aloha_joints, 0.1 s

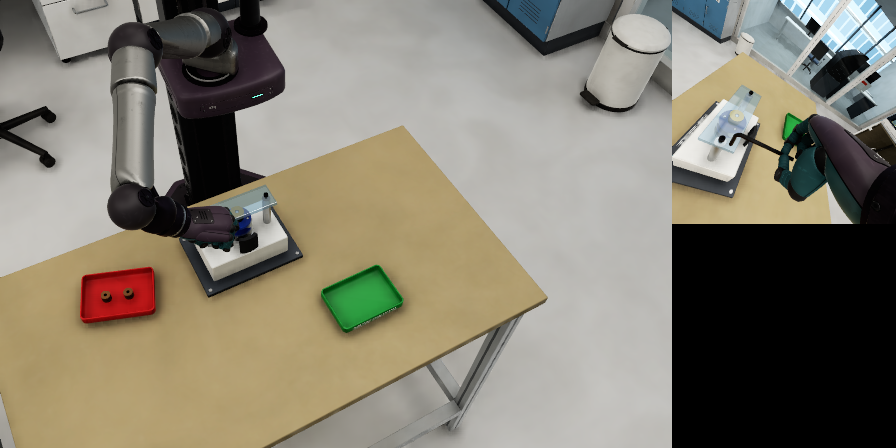R joints 41 59 35 44 12 96 -103, 609 -164 194, -2 11 -99, 7 99 11, 0, tips 18 38 105, 19 52 108, 7 45 62, -10 43 56, -22 41 51. Torso joints 672. Base. Camera 1347 -325 1255, -52 29 -80, 43 90 5
[0.712, 1.029, 0.613, 0.764, 0.205, 1.668, -1.803, 0.00, 0.018, 0.038, 0.105, 0.019, 0.052, 0.108, 0.007, 0.045, 0.062, -0.010, 0.043, 0.056, -0.022, 0.041, 0.051, 0.672, 0.000, 0.000, 0.000]

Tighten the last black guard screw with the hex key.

[0.721, 1.047, 0.616, 0.767, 0.219, 1.712, -1.784, 0.00, 0.020, 0.048, 0.100, 0.022, 0.040, 0.100, 0.007, 0.045, 0.062, -0.010, 0.043, 0.056, -0.021, 0.041, 0.052, 0.672, 0.000, 0.000, 0.000]
